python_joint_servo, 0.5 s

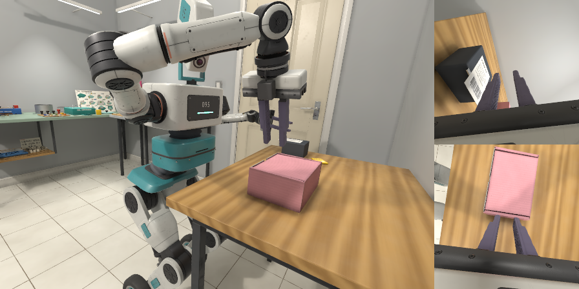R joints 115 41 -93 83 -57 90 -44, 494 -149 989, 0 38 -92, 100 -1 0, 30. L joints 115 147 -108 129 -45 34 27, 354 462 945, 96 -25 -10, 10 -2 99, 30. Torso joints 212. Base. Camera 663 -648 1090, -55 80 -24, 81 58 5
right.servo_j([2.014, 0.724, -1.624, 1.451, -0.987, 1.568, -0.767])
right.gripper.move(0.030)
left.servo_j([2.000, 2.565, -1.884, 2.257, -0.777, 0.597, 0.478])
left.gripper.move(0.030)
torso.move(0.212)
base.move(0.000, 0.000, 0.000)

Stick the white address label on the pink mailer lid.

right.servo_j([2.014, 0.719, -1.621, 1.447, -0.991, 1.577, -0.770])
left.servo_j([1.362, 2.559, -1.853, 2.257, 0.315, 0.625, -0.582])
